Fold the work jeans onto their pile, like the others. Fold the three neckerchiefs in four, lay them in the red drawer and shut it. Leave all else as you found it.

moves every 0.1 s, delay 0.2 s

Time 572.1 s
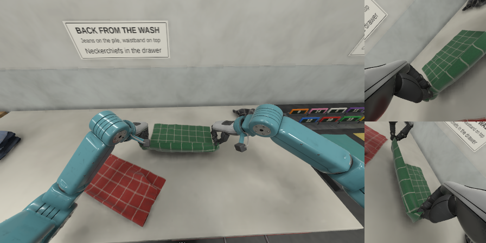C542 R536606332500600501441499581000t509546623i521546624m508555628e609576273 L461606332500600501490501401000t515460625i521452625m506454625e412600271 E500542

R500515474495498497500 L500515474495500500500
R500515475496497496500 L500515475495500501500
R500514477496498497500 L500513477495500501500
R500512479496498497500 L500512479495500500500
R499509482497499498500 L500510483496500500500
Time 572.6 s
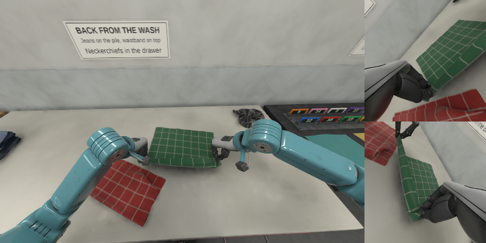C542 R536614317506600493438509578000t509546623i521546624m508555628e611577269 L461614318499600491490491401000t515460625i521452625m506453625e410604261 E500542

R500507487498499498500 L500507487497500500500
R500504493 L500503493498500500500
hold
R500500500
hold
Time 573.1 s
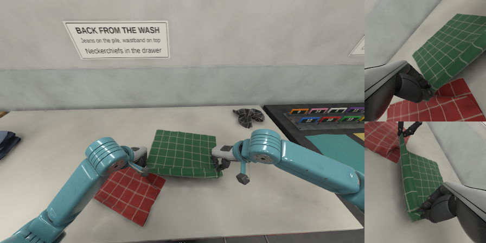C542 R535617311509599490437513576000t509546623i521546624m508555628e612578267 L460617312499599487490487401000t515460625i521452625m506453625e410606258 E500542

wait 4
L501500500
hold
hold
hold
R500501503 L499501505
R500503506499501500500 L499503511499501500500
R499504510 L499504517
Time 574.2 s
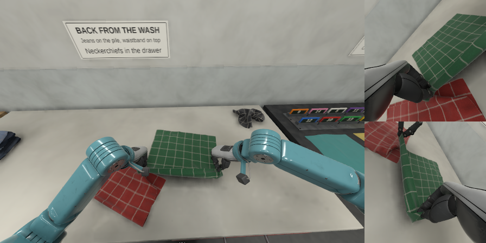C542 R536617312509599490437513576000t509546623i521546624m508555628e612578267 L461617312499599486490486401000t515460625i521452625m506453625e410606258 E500542

R499504512500502500500 L499504520499502501500
R500504513500502500500 L500504522499502501500
R501504514500502499500 L500504522498502500500
R501503515500502499500 L501503522
R501502516500502500500 L501502523499501500500
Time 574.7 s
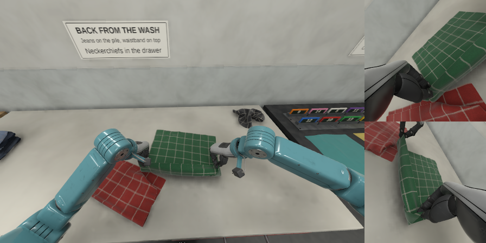C542 R535619316508599489439514578000t509546623i521546624m508555628e610579269 L460619320497599485488484402000t515460625i521452625m506453625e411604263 E500542

R501501517 L502501523500501500500
R502501517501501501500 L502501523501501500500
R502501518502502501500 L502501524502500500500
R503501519 L502500524502500500500
R503500520501501500500 L503500524502500500500
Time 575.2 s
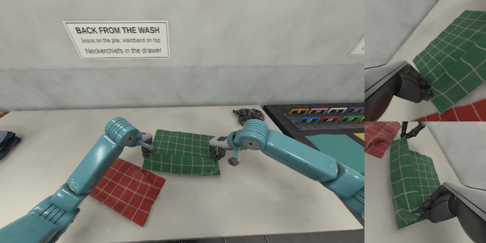C542 R536620326508599489441514580000t509546623i521546624m508555628e607580272 L462621333497599483486483402000t515460625i521452625m506453625e416601271 E500542

R502500521501501501500 L503500525
R503501521502502501500 L503501525502500499500
R503502521502502501500 L503501524502500499500
R503502521502502501500 L503502524503500500500
R503503522502502501500 L503504525503500500500
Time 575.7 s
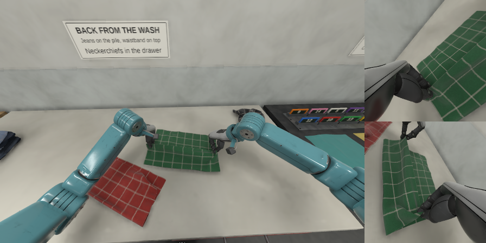C542 R537621335506599491443511581000t509546623i521546624m508555628e604579275 L463621345498599485486485402000t515460625i521452625m506453625e419598276 E500542

R503505523502503501500 L503506525503500500500
R503506523502503501500 L502506524503500499500
R503507522502503501500 L502506523503500499500
R502507521502503501500 L503506522503500500500
R503507520502503501500 L502507520503500500500
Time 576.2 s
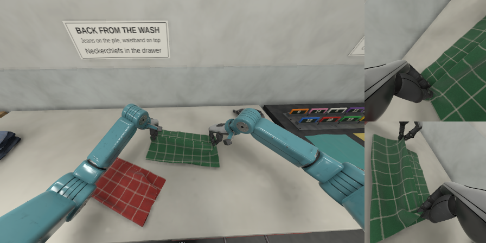C542 R539623347504600493446508584000t509546623i521546624m508555628e600580278 L465623358498599489486489402000t515460625i521452625m506453625e424595282 E500542

R503507518502502501500 L502508518
R502508516502502500500 L502508517502500500500
R502508515502503500500 L502508517502500500500
R502509515502503501500 L502509515502500499500
R502509514502503501500 L501508514
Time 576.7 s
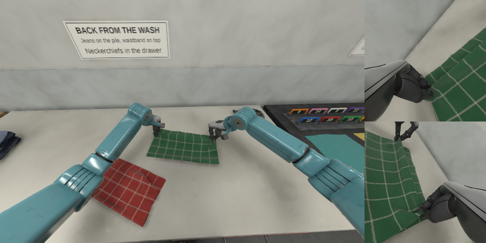C542 R540627357502600496450505586000t509546623i521546624m508555628e595581281 L466627369499600493486493401000t515460625i521452625m506453625e428591286 E500542

R501509511502502501500 L501508512502500500500
R501508509502502501500 L501508510
R501507507 L501507507
R501505505501501500500 L500505506501500500500
R501503503501501500500 L500503503
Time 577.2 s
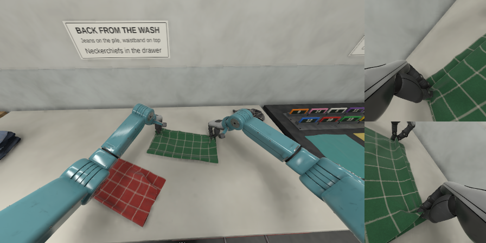C542 R541632364500600499454501589000t509546623i521546624m508555628e591582283 L467632376499600496486496401000t515460625i521452625m506453625e433588289 E500542

hold
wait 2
R500500500
hold
R500500501 L500500503
R500499502 L501499505
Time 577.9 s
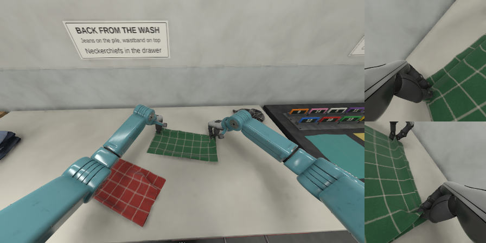C542 R541633366500600500455500589000t509546623i521546624m508555628e591582283 L467633377499600496486496401000t515460625i521452625m506453625e433588289 E500542

R500499503 L501499507
R501499503 L501499507
L501499507
R500499502 L501499506
L500499504
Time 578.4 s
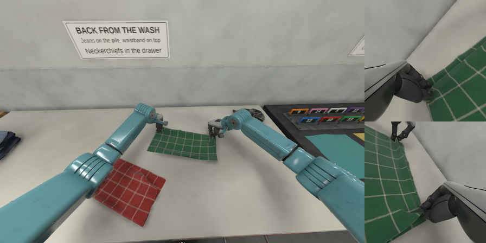C542 R541632367500600500455500589000t509546623i521546624m508555628e590582284 L467633380499600496486496401000t515460625i521452625m506453625e435586291 E500542

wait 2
L500500500
hold
Rt509524489i498485493m497486493 Lt504472487i498518491m499509495
R501500500t508512495i499495497m497492495 Lt502484493i499507496m499502497
R502500500t507497500i500509502m497498497 Lt501497499i500497500m499494500
R503501499t507489501i500514502m498505498 L500500501t501506500i500490500m499488500
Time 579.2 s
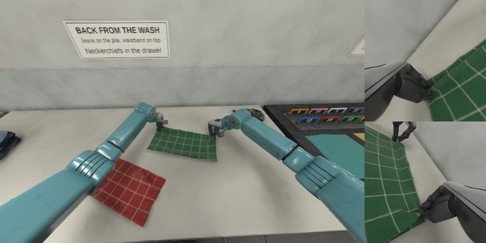C542 R541632367500600500455500589000t509546623i521546624m508555628e590582284 L468632382499600496486496401000t515460625i521452625m506453625e436584292 E500542

R503501499t509492502i501510501m498499497 Lt501503500i500493500m499491501
R503500500t507488502i501512500m498505499 L500500501501500499500t500510500i500489499m499489500
R503499501t501495501i500505500m499503500 L500500501503500499500t500504500i500496500m500496500
R503499501t499493500i500507500m500507500 L499499501504500499500t500508500i500493500m500493500
R503498501t498497500i500502500 L500499501504500500500t500504500i500497500m500497500
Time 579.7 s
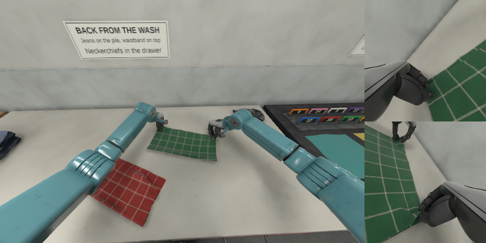C542 R543632367500600500455500589007t516536624i521558625m504557625e591582284 L468632382499600497486497401008t515464624i521442625m504441625e436584292 E500542

R503498501t499495500i500504500m500506500 L501498501504500499500t500506500i500494500m500494500
R504496501i500503500 L501496500504500499500
R504494501t500497500i500503500m500503500 L500494500503500500500t500504500
R503491501t500497500i500503500m500502500 L499492501503500500500t500503500i500498500m500498500
R504489501i500502500 L500489501503500500500
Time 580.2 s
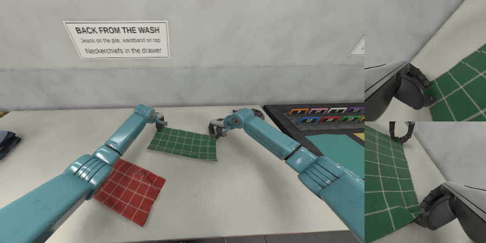C542 R544631367500600500455500589023t515528625i521565625m504566625e591581284 L468631383501600504486504401024t515473624i521433625m504433625e434587290 E500542

R505486500501501500500t500497500i500503500m500503500e508492500 L499486500503500499500t500503500i500497500m500497500
R507484499502503501500 L498484498503500499500t500502500
R510481496504504502500t500496500i500503500m500503500 L496482495t500503500i500497500m500497500e487501498
R513479492505505503500t500497500 L492479492502500500500e484502497
R515477491505505503500t500496500i500503500m500503500 L490476490502501500500t500503500i500497500m500497500
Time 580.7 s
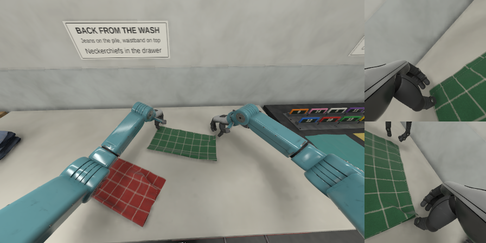C542 R547625368500600501456499590030t515525625i521570625m504570625e595579283 L467625383502600510486510401032t515477624i521430625m504430625e432588289 E500542

R515475490505505503500 L488476488502500500500
R514478490504504502500i500503500m500503500 L489478489502500500500t500502500
R512482492503503501500 L491481491
R508488495502502501500t500499500i500501500 L494488494
R504494498 L497494498
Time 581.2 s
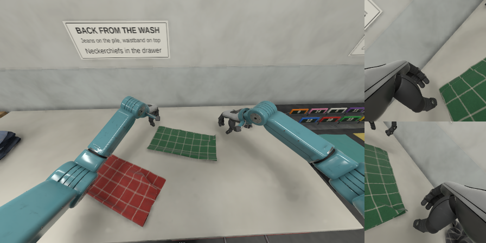C542 R554613363496599511465488593038t515520625i521573625m504573625e605577276 L462613378502599514486514402038t515480624i521426625m504426625e424589287 E500542

L499499500
hold
hold
R496495500502499501500t500499500i500501500m500501500 L496495495502503499500t500502500i500498500m500498500
R493489501504498501500t500497500i500502500m500502500 L491488490504507498500t500503500i500497500m500497500
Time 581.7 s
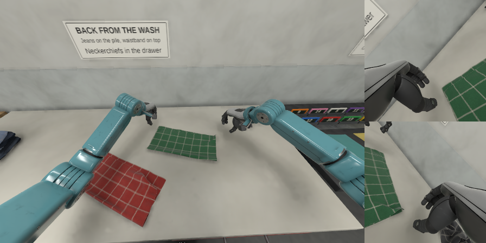C542 R556610362495599513466486593040t515519625i521574625m504575625e608576274 L461610376502599514486514402039t515480624i521426625m504426625e422589286 E500542

R491483502506497502500i500503500 L487482485506511498500
R489479503508497503500m501502500 L485480482507513498500t501503500i500497500m500497500
R489479503508497503500t500498500i500502500m501502500 L485480482507513498500
R490482502506497503500t501498500i500502500m500502500 L486482484507512498500t500503500i500498500m500498500
R492485502505497502500t501498500m500502500 L489485487505510498500
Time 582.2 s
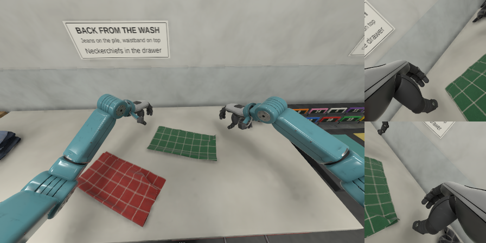C542 R552602363491597522463476590045t515517625i521577625m504577625e608575274 L455602370507597522471523407046t515483624i521423625m504422625e412591281 E500542

R494489502504498502500 L492488491503508498500
R496493501t500499500 L495494495
R498498501501499500500
R500500500 L500500500500500500500
hold
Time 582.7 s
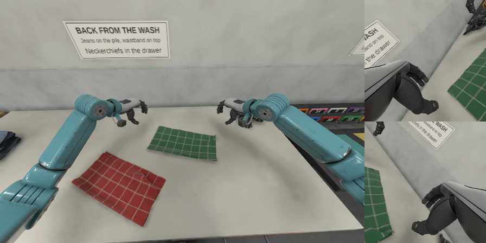C542 R548596364487595528461469587049t515515625i521579625m504579625e608575275 L451596365514595527459531414049t515486624i521421625m504421625e402590276 E500542

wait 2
B500499500
B500494500
B501486500
B502475500
B503465500
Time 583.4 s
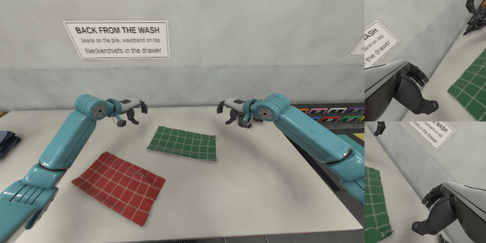C542 R549596364488595528460469586049t515515625i521579625m504579625e609575275 L451596365514595527459531414049t515486624i521421625m504421625e403590276 E500542

L502500500 B503456499
B503449499
B504442499
B504438500
B504435500
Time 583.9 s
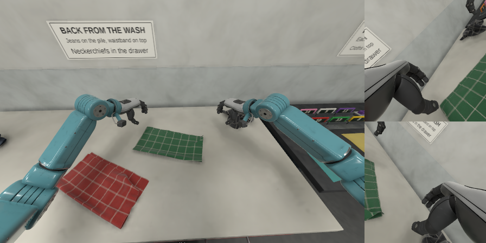C542 R549596364488595528460469586049t515515625i521579625m504579625e608575275 L451596365514595527459531414050t515486624i521421625m504421625e403590276 E500542

B505433499
B505433499
B504435499
B504438499
B504443499
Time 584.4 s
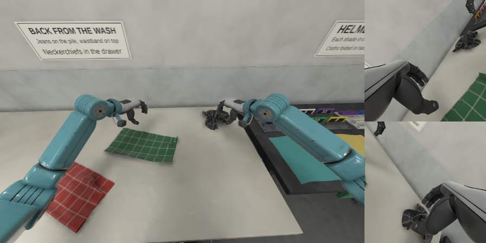C542 R548596364487595528460469586049t515515625i521579625m504579625e608575275 L451596365513595527459531414050t515486624i521421625m504421625e402590276 E500542

B504450500
B503457500
B502466500
B501475500
B501485500
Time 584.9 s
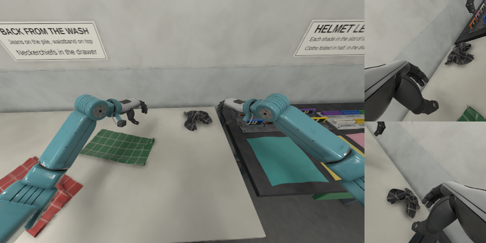C542 R548596364487595528460469586049t515515625i521579625m504579625e608575274 L451596365513595527459531414050t515486624i521421625m504421625e402590275 E500542

hold
hold
hold
hold
hold
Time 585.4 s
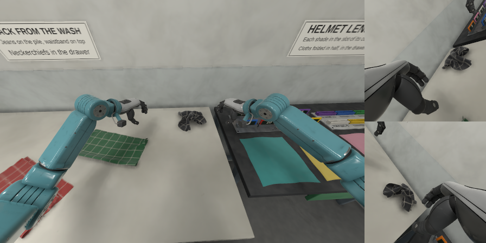C542 R548596364487595528460469586049t515515625i521579625m504579625e608575274 L451596365513595527459531414050t515486624i521421625m504421625e403590275 E500542

hold
hold
R497502502499503503500m500499500
R493504504497506507500t500502500i500498500m500498500
R490507506496508511500t500505500i500497500m500499500
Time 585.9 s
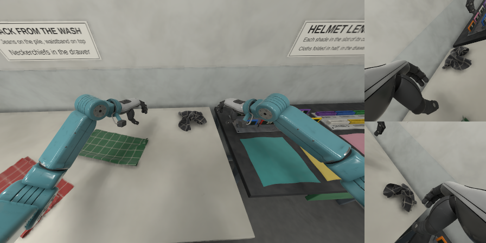C542 R548596364488595528460469586049t515515625i521579625m504579625e608575275 L451596365514595527459531414050t515486624i521421625m504421625e403590276 E500542

R488508508496510513500t500502500i500498500m500498500
R488509508495511513500t500505500i500497500m500498500
R487510508495511513500t500510498i499493499m500495499
R487511508495511514500t500502500i500499500m500499500
R487511508496511514500t500505499i500496500m500497500
